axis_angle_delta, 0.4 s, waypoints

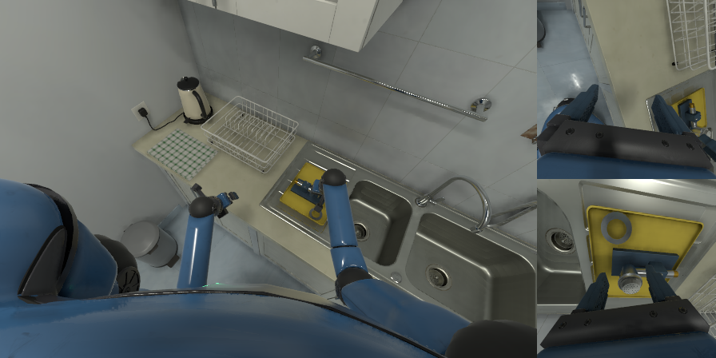R 565 -124 950, 26 1 -96, 8 100 3, 65. L 435 257 983, 51 0 -86, 60 -72 35, 94. Base. Camera 99 14 1757, 53 10 -84, 19 -98 0

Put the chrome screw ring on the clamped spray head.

right position: -4.5 0.0 -3.2; rotation: 0.06 0.75 -0.66 16.1
left position: 0.0 0.0 0.0
base: 0.0 0.0 0.0
